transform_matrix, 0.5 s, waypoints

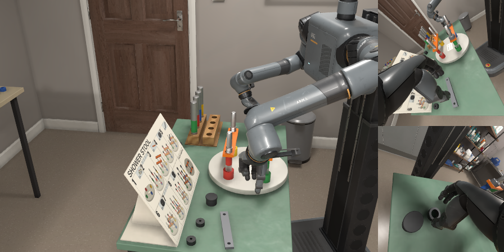R 258 -296 52, 0 -1 -100, -51 86 -1, 55, tips 16 11 123, 27 83 124, 6 82 125, -13 40 67. L 486 399 232, 0 0 -100, 0 100 0, 49, tips 17 -14 123, 27 -79 125, 6 -79 125, -13 -40 67. Base. Camera 800 1314 916, -12 -88 -46, -99 15 -3
right matrix: -0.859 -0.513 0.000 0.258 -0.513 0.859 -0.006 -0.296 0.003 -0.006 -1.000 0.052; gripper: 0.055; thumb: 0.016 0.011 0.123; index: 0.027 0.083 0.124; middle: 0.006 0.082 0.125; ring: -0.013 0.040 0.067
left matrix: -1.000 0.001 0.004 0.486 0.001 1.000 0.003 0.399 -0.004 0.003 -1.000 0.232; gripper: 0.049; thumb: 0.017 -0.014 0.123; index: 0.027 -0.079 0.125; middle: 0.006 -0.079 0.125; ring: -0.013 -0.040 0.067
base: 0.000 0.000 0.000

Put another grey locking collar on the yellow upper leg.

right matrix: -0.859 -0.513 0.005 0.262 -0.513 0.859 -0.005 -0.299 -0.002 -0.007 -1.000 0.020; middle: 0.006 0.083 0.125
left matrix: -1.000 0.002 0.004 0.486 0.002 1.000 0.003 0.400 -0.004 0.003 -1.000 0.232; index: 0.027 -0.080 0.125
